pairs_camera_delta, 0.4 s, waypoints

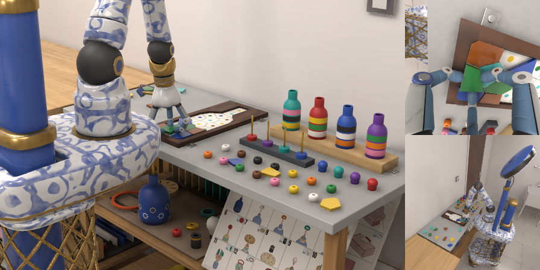R -95 -11 1922, 9 91 41, 86 -28 42, 35, tips 0 -26 132, 22 12 132, -22 12 132. Base. Camera 708, 0 -93 -36

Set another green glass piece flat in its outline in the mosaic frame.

position x=+1 y=-1 z=+0 rotation rx=+0.0 ry=+0.5 rz=+0.2 grip=-4 thumb thumb_x=+0 thumb_y=+2 thumb_z=-1 index index_x=-1 index_y=-1 index_z=+0 middle middle_x=+1 middle_y=-1 middle_z=+0 | base forward=+0 left=+0 turn_left=+0.0
